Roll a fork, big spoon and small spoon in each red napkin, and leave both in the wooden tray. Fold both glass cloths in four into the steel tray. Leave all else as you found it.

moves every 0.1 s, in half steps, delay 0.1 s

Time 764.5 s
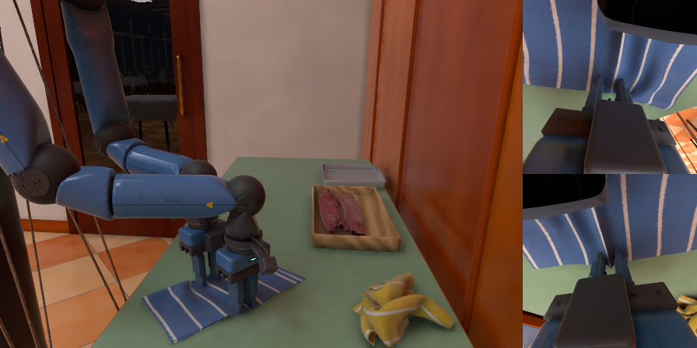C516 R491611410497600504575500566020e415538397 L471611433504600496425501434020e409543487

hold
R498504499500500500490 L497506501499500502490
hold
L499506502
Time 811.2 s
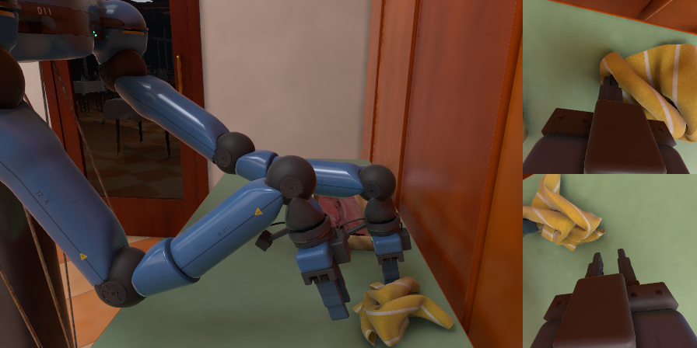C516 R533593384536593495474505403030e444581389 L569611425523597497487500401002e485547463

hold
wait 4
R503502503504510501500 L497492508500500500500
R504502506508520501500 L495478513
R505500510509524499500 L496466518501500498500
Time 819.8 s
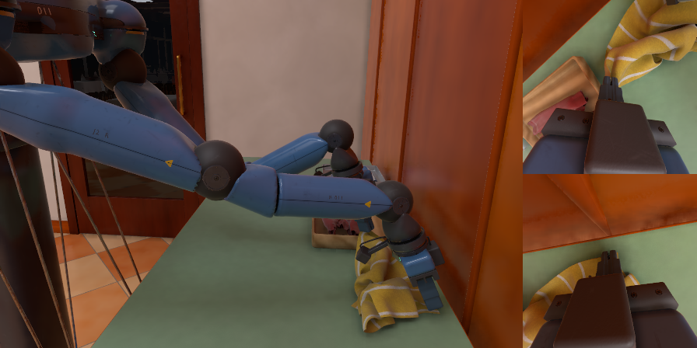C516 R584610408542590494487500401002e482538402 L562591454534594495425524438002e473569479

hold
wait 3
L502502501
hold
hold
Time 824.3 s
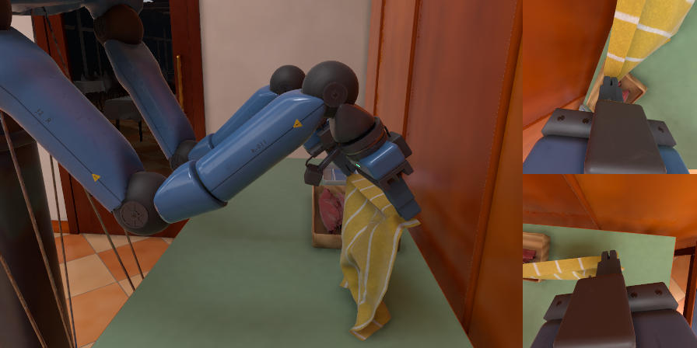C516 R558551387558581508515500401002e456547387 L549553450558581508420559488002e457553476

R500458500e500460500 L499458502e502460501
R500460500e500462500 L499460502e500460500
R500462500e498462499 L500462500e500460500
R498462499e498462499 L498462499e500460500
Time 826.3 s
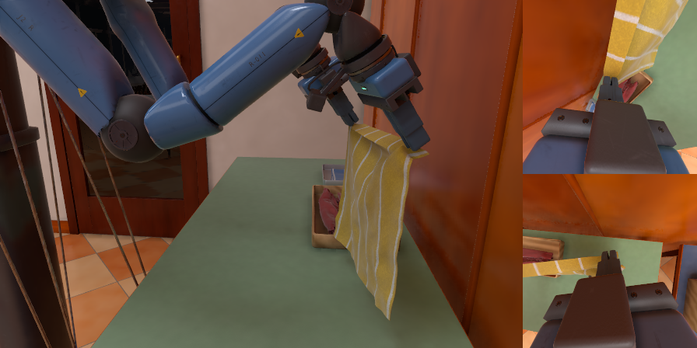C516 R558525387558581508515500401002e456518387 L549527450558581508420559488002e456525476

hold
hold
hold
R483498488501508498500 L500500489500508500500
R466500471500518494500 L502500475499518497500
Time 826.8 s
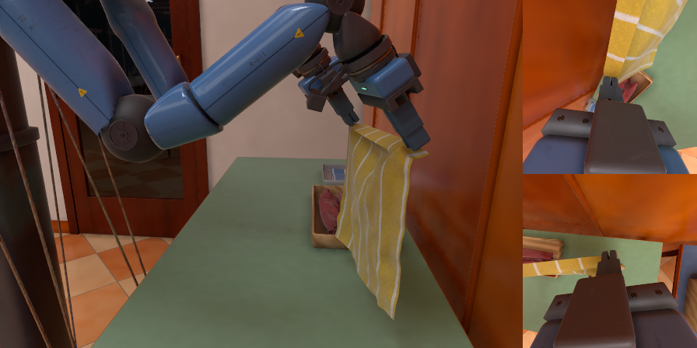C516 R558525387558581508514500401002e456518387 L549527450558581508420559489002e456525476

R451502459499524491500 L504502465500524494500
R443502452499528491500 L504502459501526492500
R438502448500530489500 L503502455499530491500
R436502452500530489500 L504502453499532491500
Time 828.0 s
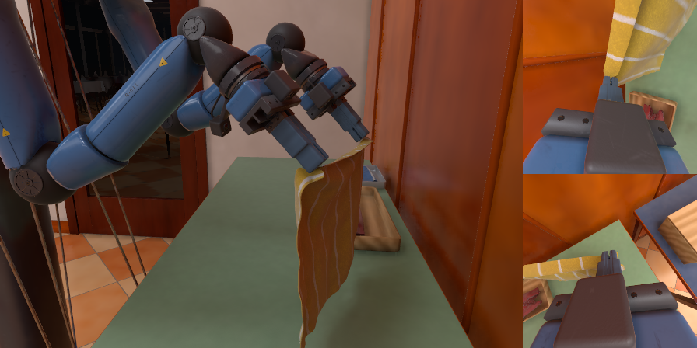C516 R516528370563568463448501414002e415536391 L548531424559572465438569537002e451528478

R439514504497520497500 L483510483497520497500
R445516506498514499500 L482514492499514497500
R454524511 L477522505500508500500
R460532518501502503500 L473532518
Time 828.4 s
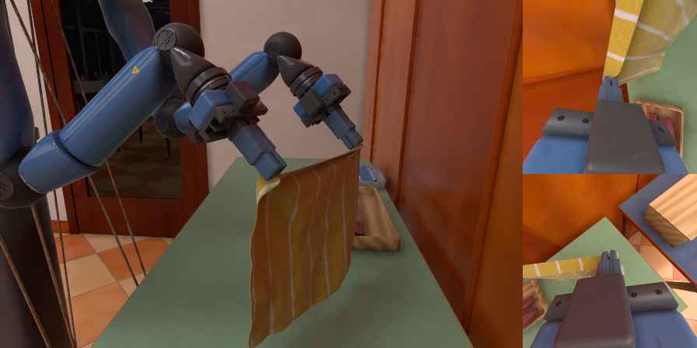C516 R505531371559567456440501420002e406538392 L544534422556571457444570543002e449529480

R464542525502502505500 L467540529501500503500
R463548532502500505500 L461546533
R460550535502500505500 L458550536503498503500
R456552535504500506500 L455552539505498504500
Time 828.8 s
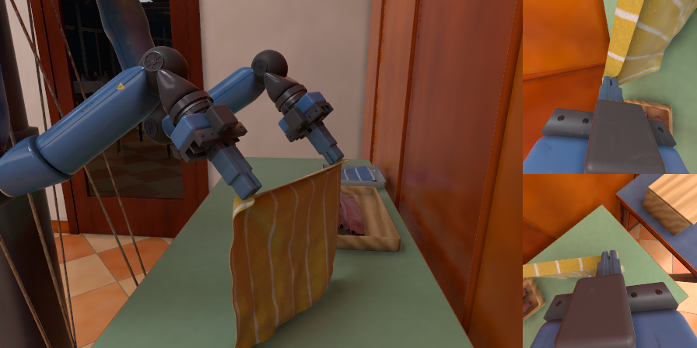C516 R496541377557569456439500421002e395538391 L536543428554572457442569544002e440533485

R454554535504500506500 L453554537505500504500
R452554534504500506500 L453554537504500506500
R455552533506500506500 L456550535504500506500
R459548532506500506500 L460546530504500506500
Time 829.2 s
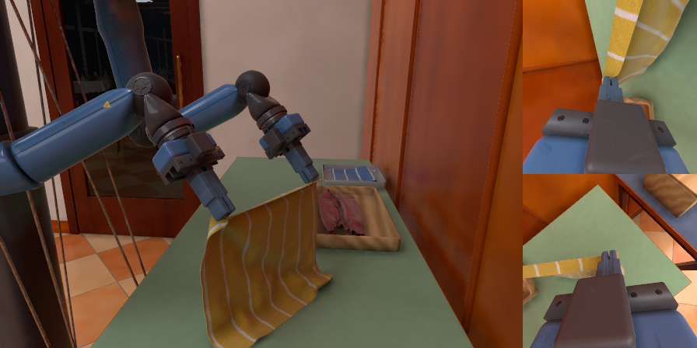C516 R485554386554573459439501421002e381536385 L524557437551576460439565546002e426537493

R462546531504500508500 L462544529506500506500
R462544529504500508500 L464542530506500506500
R465542528506500508500 L467538529506500506500
R465540526506500508500 L467538527506500506500
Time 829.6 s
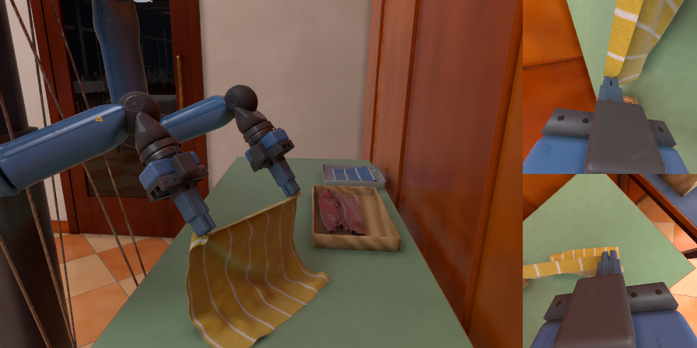C516 R478562391551577461439500421002e378535381 L517565443548580463437561548002e419538496

R465538526506500508500 L465538526506500506500
R465538526507500509500 L465536526506500506500
R465538526507500509500 L468536525506500506500
R468536525507500509500 L470534525507500509500
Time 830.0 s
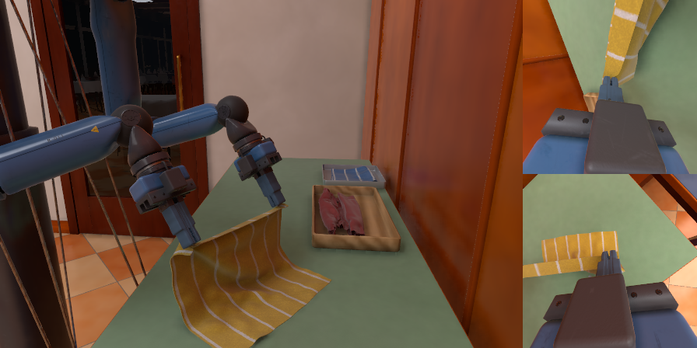C516 R469572398546582465439501421002e375533376 L508574449543584467434554551002e411538500

R473530522506500508500 L474528520506500508500
R480524516504500508500 L480522516504500506500
R488514509 L490512509
hold
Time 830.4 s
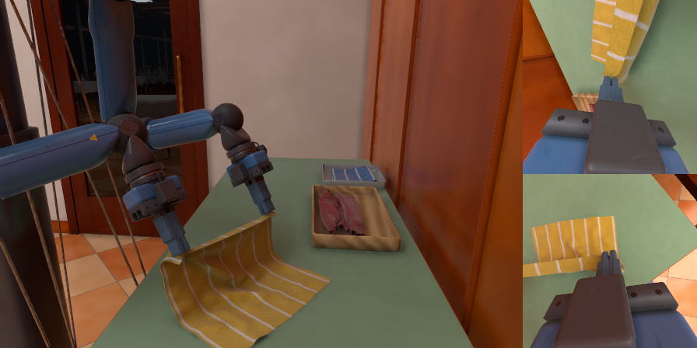C516 R465577401543584468439500421002e375533374 L504579453539587469431550553002e408537501

hold
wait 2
R504504499501500503500 L504508499503498503500
R511508500503500503500 L508516496505498504500
R517512500503500503500 L513520494506500506500
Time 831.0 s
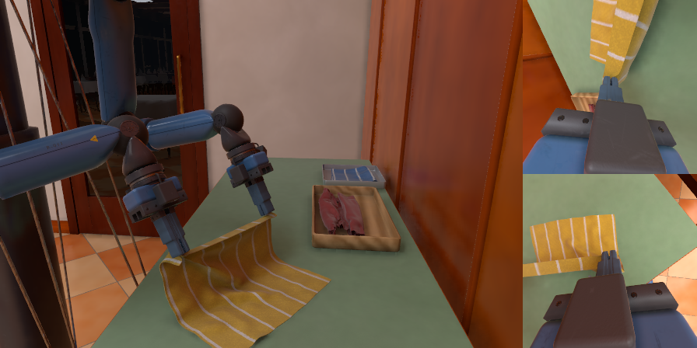C516 R465577401542585468439500421002e375533374 L504580453539587470431549553002e408538501

R522516499503500503500 L517524493506500508500
R526518492502500505500 L521524488507500509500
R532520481502500505500 L525522483509500512500
R538524475504500506500 L529524478510500514500
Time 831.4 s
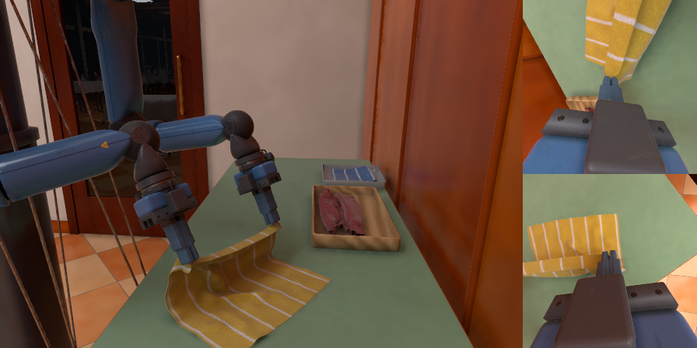C516 R470581401539587470439500421002e377534379 L508585451534591474428542555002e415538498

R542530472504500506500 L532526475510500514500
R542536472505500504500 L534530476509500516500
R539542473505500504500 L534536476509502518500
R534544476504500506500 L529538478509502518500
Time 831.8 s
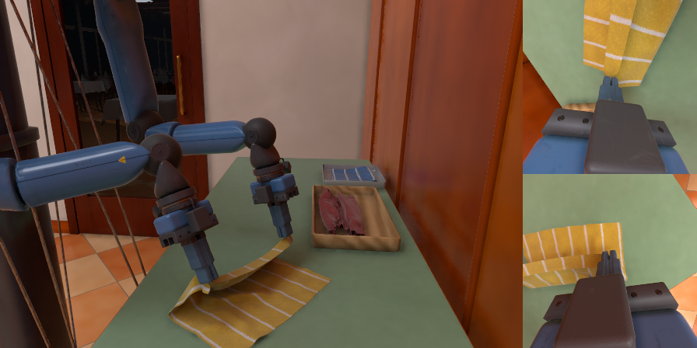C516 R480589394535590474439501421002e384536387 L516593445521596482423528558002e434535489

R531544477502500505500 L526538481509500518500
R527542482502500505500 L520536484509500518500
R522540485504500506500 L517534487509502516500
R517538487505500504500 L514532490507502515500
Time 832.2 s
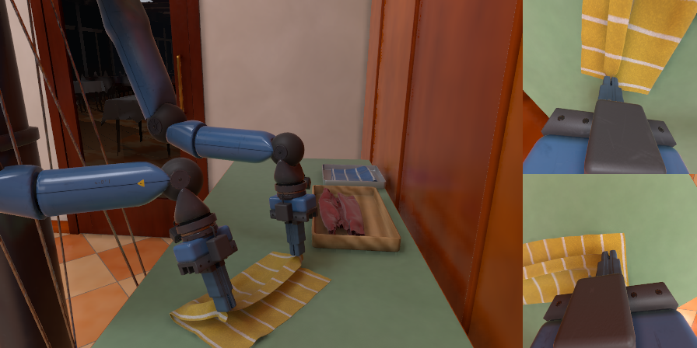C516 R487599389531592476439500421002e391537390 L521601441507599489421513560002e448530482

R515534488505500504500 L512530491507500515500
R512528491503500503500 L509524493506500513500
R508520494501500503500 L506518494506500508500
R503510497501500503500
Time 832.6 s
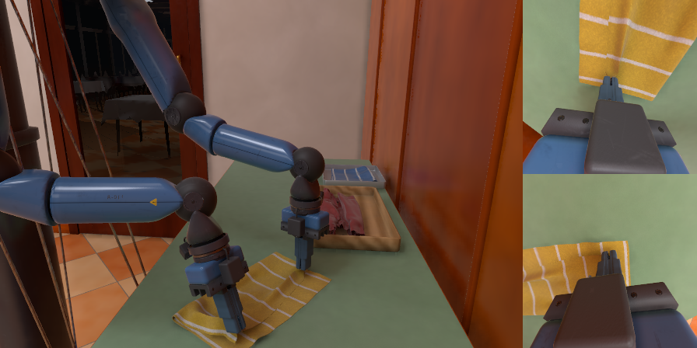C516 R490607387528594479439501420002e395538391 L524607439497600493421502561002e459523476

L495508502501500503500
hold
R499500502
hold
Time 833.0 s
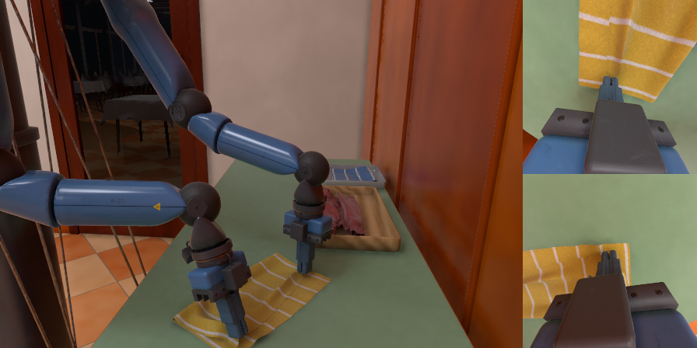C516 R490607387527594480439500420002e396538391 L524609439496600494420500561002e459523476

hold
hold
R503504499 L502504501
R503510499 L504510501
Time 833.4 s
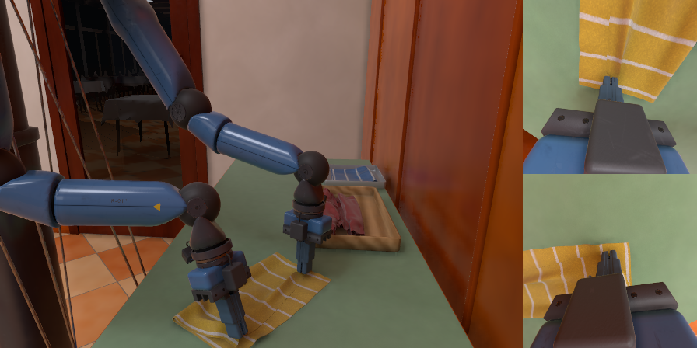C516 R490608387527594480439500420002e396538391 L524609439496600494420500561002e460522476

R503510499 L504512499
R503510497500500500510 L504510499500500500510
R501506498500500500508 L503508499500500500508
hold
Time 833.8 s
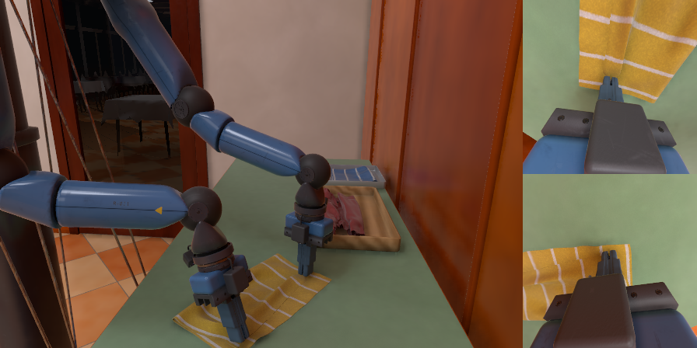C516 R491610386528594480439500420002e397538391 L525610439495600494421500561002e462521475

hold
R503502499
hold
hold
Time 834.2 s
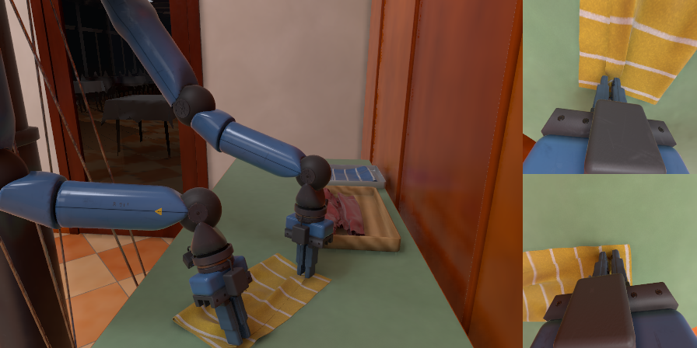C516 R491610386527594480439500420010e397538391 L525611439495600494420499561010e462521475

hold
hold
L502502501
hold
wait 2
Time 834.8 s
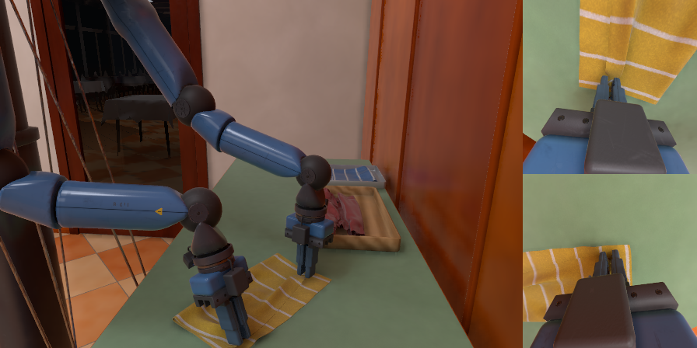C516 R491610386527594480439500420010e397538391 L525611439495600494420499561010e462521475

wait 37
R500502500500500500506 L500502500500500500507
R499502497 L503502499
R498502495500500500513 L505502498500500500513
R494502492 L508502494
R493502489500500500517 L509502493500500500507
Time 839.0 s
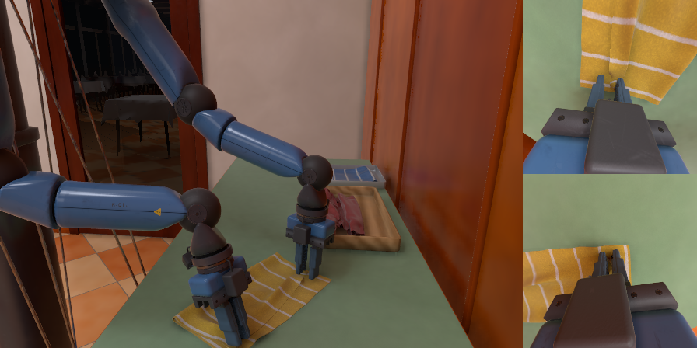C516 R490610385528594480439501420023e396538391 L526611438495600495420499561023e464519474

R493502489 L512502491
R491502488500500500507 L509500493501500498506
R493502491 L509502493
R496502494 L506502494
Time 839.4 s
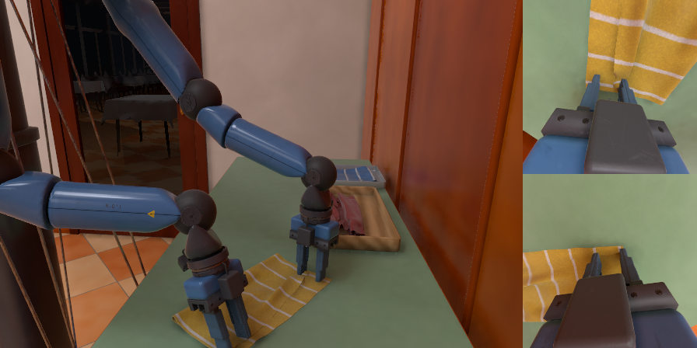C516 R489610384528594480439501420036e395538391 L528611437495600495420499561036e466517472

R497502497
R499500497 L503500499
R498492499501500503500 L501492498497500497500
R497480501 L501480498496500494500
